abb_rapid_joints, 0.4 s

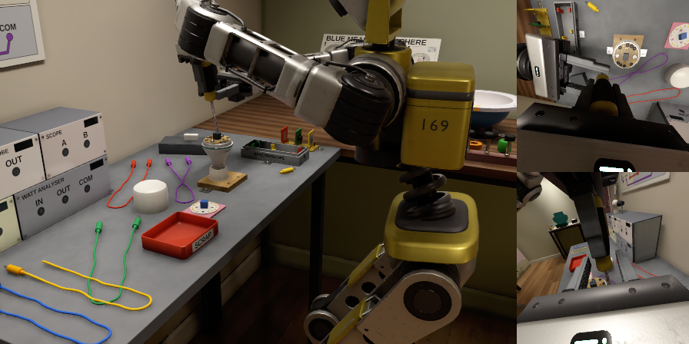R joints 70 71 -78 109 -10 35 -93, 459 -141 213, 30 95 -8, 95 -30 2, 46. L joints 110 -8 -92 53 -62 88 -135, 461 -130 238, -5 -23 -97, 30 93 -23, 31. Torso joints 338. Base. Camera -73 1011 496, 31 -88 -36, -94 -33 -1
T_ROB_R: MoveAbsJ [70.2,71.4,-78.3,109.4,-9.7,34.8,-92.7], vmax, fine, tool0;
T_ROB_R: g_MoveTo 45.7;
T_ROB_L: MoveAbsJ [110.4,-8.0,-91.8,53.4,-62.2,87.9,-134.9], vmax, fine, tool0;
T_ROB_L: g_MoveTo 31.4;
Set_torso [338.3];
Set_base [0.0,0.0,0.0];

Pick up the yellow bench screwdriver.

T_ROB_R: MoveAbsJ [73.6,77.0,-78.8,109.3,-15.6,41.0,-85.9], vmax, fine, tool0;
T_ROB_L: MoveAbsJ [110.7,-8.1,-91.6,53.0,-62.1,88.2,-135.1], vmax, fine, tool0;
T_ROB_L: g_MoveTo 0.0;
Set_base [-0.1,0.0,0.0];
